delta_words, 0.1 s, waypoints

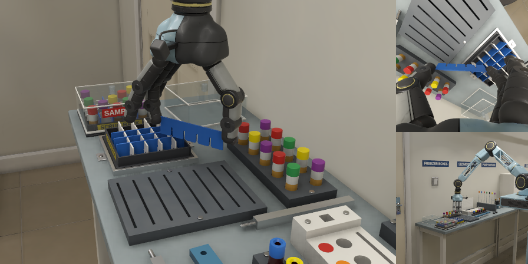R -10 283 682, -1 100 0, -86 -1 51, 117, tips 0 -73 176, 30 101 174, 0 67 178, -30 104 172. Camera 370, 1 41 91, 100 -1 0

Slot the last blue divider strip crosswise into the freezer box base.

R left 40 away 40 ccw 23 close 14t500505501i500500499m500491501r500497502
